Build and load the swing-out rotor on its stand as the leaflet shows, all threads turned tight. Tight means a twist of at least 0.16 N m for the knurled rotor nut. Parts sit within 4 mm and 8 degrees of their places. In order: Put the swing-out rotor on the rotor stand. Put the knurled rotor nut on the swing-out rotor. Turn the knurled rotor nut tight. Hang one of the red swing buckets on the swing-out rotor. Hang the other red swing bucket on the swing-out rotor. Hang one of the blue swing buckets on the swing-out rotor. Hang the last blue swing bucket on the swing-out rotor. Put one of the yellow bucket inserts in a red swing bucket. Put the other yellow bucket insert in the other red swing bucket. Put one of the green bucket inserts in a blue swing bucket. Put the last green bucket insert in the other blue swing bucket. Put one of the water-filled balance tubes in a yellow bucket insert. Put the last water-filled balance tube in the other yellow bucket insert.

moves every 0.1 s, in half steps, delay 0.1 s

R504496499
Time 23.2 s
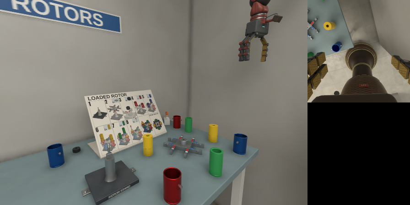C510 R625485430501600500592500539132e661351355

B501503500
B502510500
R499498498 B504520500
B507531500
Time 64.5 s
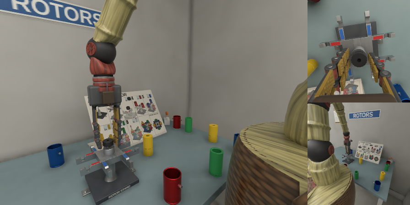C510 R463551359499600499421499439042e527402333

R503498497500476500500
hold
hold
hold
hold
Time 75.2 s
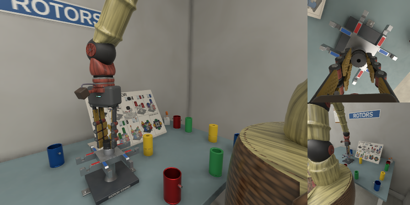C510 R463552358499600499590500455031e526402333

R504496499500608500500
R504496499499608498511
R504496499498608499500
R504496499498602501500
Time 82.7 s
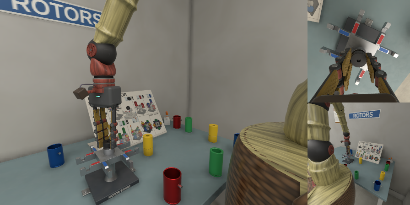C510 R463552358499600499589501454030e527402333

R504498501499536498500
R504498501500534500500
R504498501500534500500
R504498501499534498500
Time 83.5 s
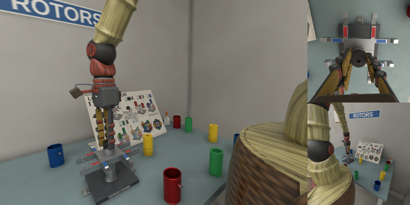C510 R463552358499600499568500427030e527402333

hold
hold
R502496499501498502515
hold
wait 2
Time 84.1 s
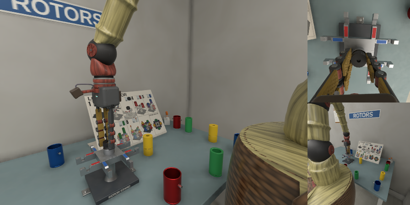C510 R463552358499600499569500427031e527402333

hold
hold
hold
hold
R504480499500500500524
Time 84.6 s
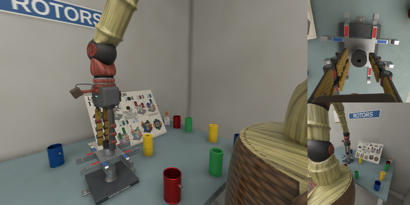C510 R463552358499600499569501428045e527402333

R507464504500498500500
R520462523500486500500
R535474548500474500500
R547484573500468500500
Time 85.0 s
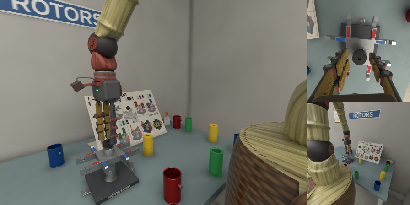C510 R464547360499600500572501431046e530399333

R556490589501464498500
R562496594501464498500
R562498594502464499500
R564500593502462499500
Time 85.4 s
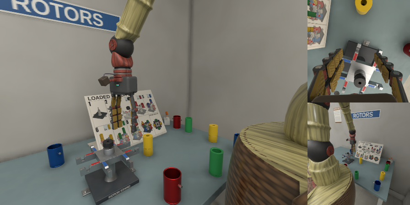C510 R475545379499600499587500451069e536398341

R564500593502462499500
R562500594502462499500
R563502596504462499500
R563502596504464499500
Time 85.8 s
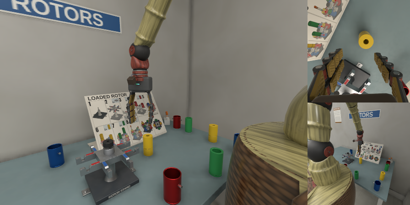C510 R488546399499600498598501478069e541399350

R562504594501464498500
R562504594501462498500
R562506594504462499500
R562504594504464499500
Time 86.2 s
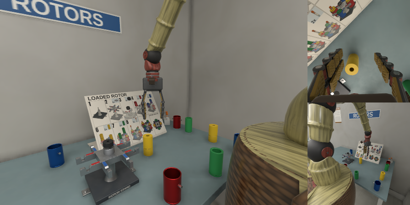C510 R501547420500600498600500506069e546403361

R562504594504464499500
R562506594502462499500
R562508594502462499500
R563508596504464499500
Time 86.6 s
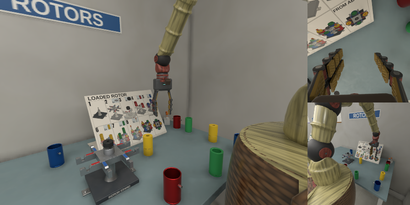C510 R513549440500600499594501533069e551408373

R562510594504464499500
R560510595502462499500
R560512593502462499500
R561516590502464499500
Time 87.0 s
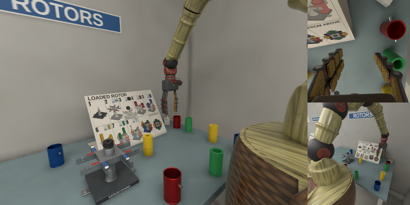C510 R526551461500600499582501558069e556416385

R557516585504466499500
R545518566504470501500
R530516543504476501500
R514510519502486499500
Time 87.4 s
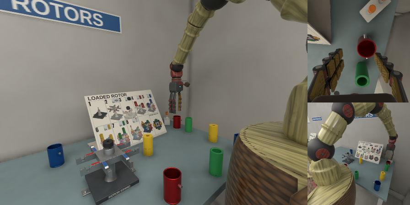C510 R538556479500600499564501577069e561426395

hold
hold
hold
hold
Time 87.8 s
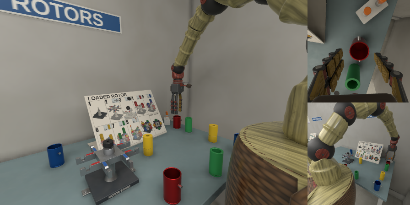C510 R539557482500600500559500581069e562428397

hold
R499498498
R498498499
hold
hold
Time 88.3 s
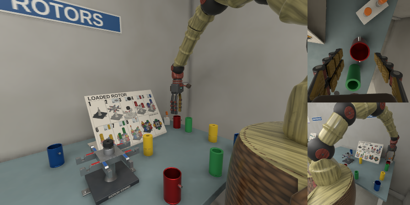C510 R539557482500600500559500580069e562428397

hold
R502506501
R503514503
R503524503
R502526501
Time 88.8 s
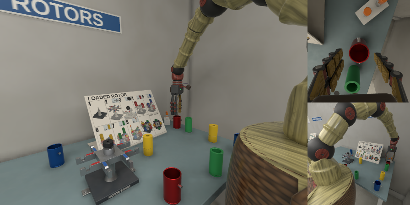C510 R539560483500600500559500580069e562430398

R501526498
R501520498502500499476
R501514498
R501508498
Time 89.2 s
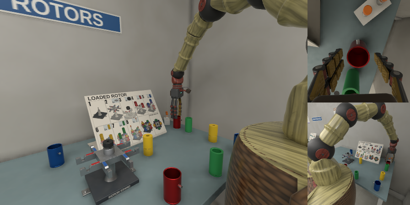C510 R539566483500600500559500580069e561433400

hold
hold
hold
hold
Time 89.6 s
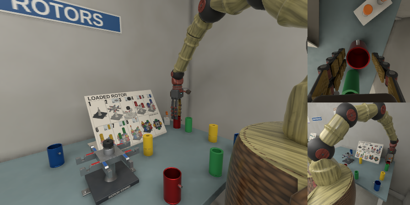C510 R539567483500600500559500580054e561434400

hold
hold
hold
R498476492500502500500
R493456485
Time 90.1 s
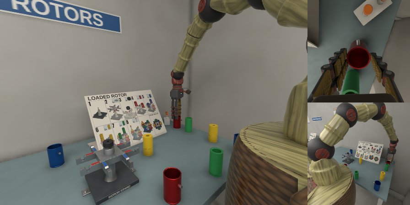C510 R539566483501600500560500580051e561434400

R480436462501504502500
R468434435498506501500
R457438419500506500500
R453450414500504500500
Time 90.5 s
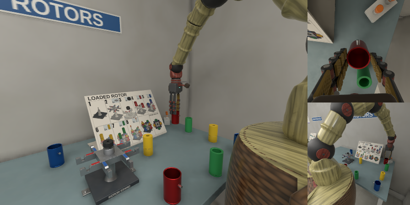C510 R534554473500600501562499578051e560423393

R450460411498504501500
R450464411498506501500
R451468408498506499500
R451470406498506501500
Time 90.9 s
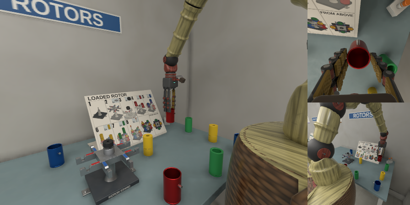C510 R523547454500600502565499576051e556411379

R450470404498506501500
R450474404498506501500
R451476406498506501500
R451478406496506501500
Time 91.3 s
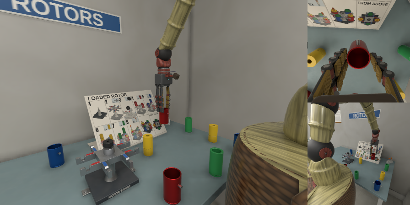C510 R512541434501600502569498573051e553403366

R451480406496506501500
R450480404498506501500
R450482404498506501500
R450482404498504501500
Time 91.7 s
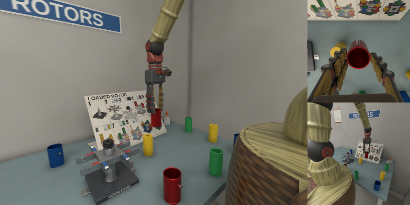C510 R501538414501600501572499569051e550397354

R448484405498504501500
R448486405498506501500
R448490405498506501500
R450490404499506502500
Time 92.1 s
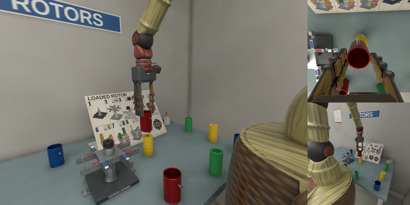C510 R490535393501600501575498566051e547394343

R451494406499506502500
R454498410498506501500
R464506429498504501500
R475508453
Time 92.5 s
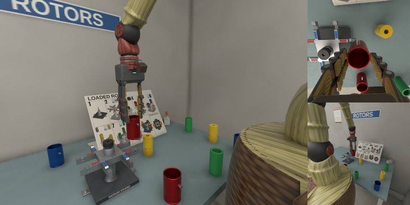C510 R480535374501600502578498563051e544392335

R489506478496502501500
hold
R504496499
hold
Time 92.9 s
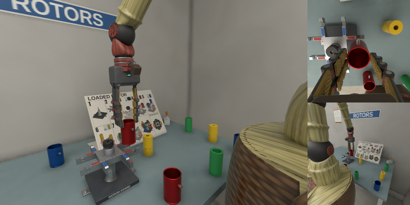C510 R477537370501600500578499562051e542393333

hold
hold
R502502499
R502506499
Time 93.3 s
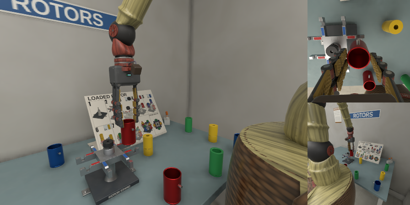C510 R477537370501600500578499562051e542393333

R503512497
R503518497502502501500
R504530499
R502538499500500500500
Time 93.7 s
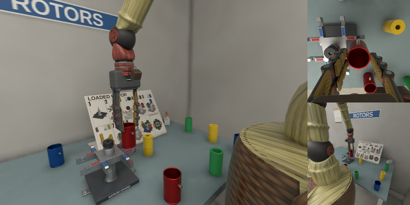C510 R477541370501600501579499561051e540394334

R502544499
R502544499
R502538499
R504528499
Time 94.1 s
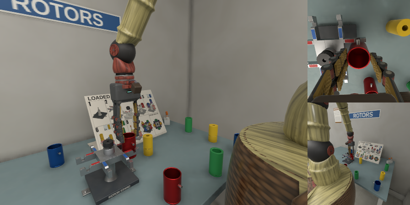C510 R477551370501600501579499562051e535399337

R504520499
R504512499
R502508499
R502504499
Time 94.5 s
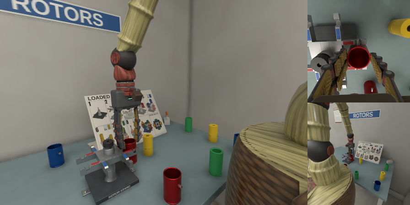C510 R477556370501600501579499562051e532402339

hold
hold
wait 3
R506496498
hold
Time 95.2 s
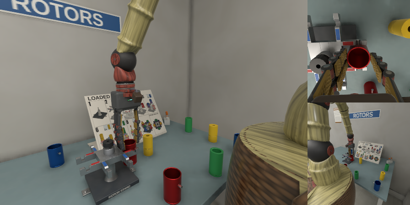C510 R477557370501600501579499562051e532403339

hold
hold
R502498499500500500512
hold
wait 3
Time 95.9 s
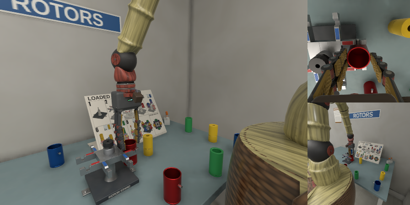C510 R478557370501600501579499562051e532403339

hold
hold
hold
hold
hold
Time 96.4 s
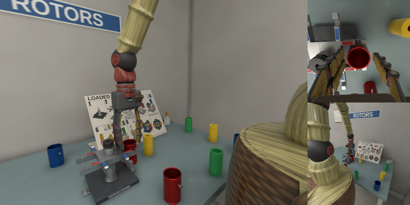C510 R478557370501600501579499562063e532403339

R503480497500500500507
R508464493
R528460477501496502500
R552468459
